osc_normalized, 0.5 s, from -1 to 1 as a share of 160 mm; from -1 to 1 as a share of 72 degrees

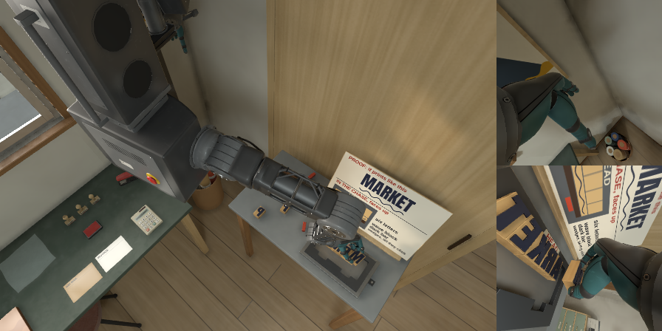R 165 -690 86, -28 -69 -67, 92 -38 0, 30, tips 16 16 125, 15 76 125, 6 45 63, -10 42 56. L 496 301 526, 1 -1 -100, -49 -87 1, 96, tips 15 12 123, 21 -106 124, 4 -106 125, -13 -107 122. Base. Camera -300 -553 1300, 44 32 -84, 50 -86 -6

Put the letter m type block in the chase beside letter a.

[-0.006, -0.158, -0.096, 0.001, 0.004, 0.119, 0.70, 0.000, 0.000, 0.000, 0.000, 0.000, 0.000, 0.000, 0.000, 0.000, 0.000, 0.000, 0.000, 0.000, 0.000, 0.000, 0.000, 0.000, 0.000, -1.00, 0.000, 0.000, 0.000, 0.000, 0.000, 0.000, 0.000, 0.000, 0.000, 0.000, 0.000, 0.000, 0.000, 0.000, 0.000]
